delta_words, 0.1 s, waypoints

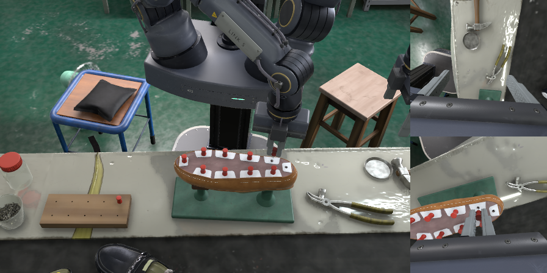R 161 697 594, 0 100 0, 97 0 -23, 10. L 434 631 650, 0 100 0, -4 0 -100, 110. Base. Camera 886, 0 74 67, 100 0 0

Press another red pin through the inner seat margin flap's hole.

R left 1 down 9 near 1 tipaway 0 close 10 L away 1 tipaway 0 B500500500
